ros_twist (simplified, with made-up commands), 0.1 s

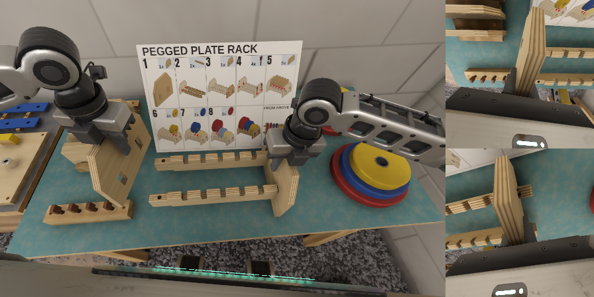R 357 -119 95, -1 7 -100, 15 -99 -7, 15. L 335 247 168, 0 0 -100, -6 -100 0, 15. Base. Head 4 56. Camera 111 5 524, 56 4 -83, 7 -100 0

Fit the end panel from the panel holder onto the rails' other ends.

right_twist: {linear: {x: 0.000, y: 0.000, z: 0.000}, angular: {x: 0.00, y: 0.00, z: 0.00}}
right_gripper: {position: 0.001}
left_twist: {linear: {x: -0.071, y: -0.069, z: -0.170}, angular: {x: 0.02, y: 0.00, z: 0.54}}
left_gripper: {position: 0.000}
cmd_vel: {linear: {x: 0.000, y: 0.000}, angular: {z: 0.00}}
head: {pan: 0.00, tilt: 0.00}
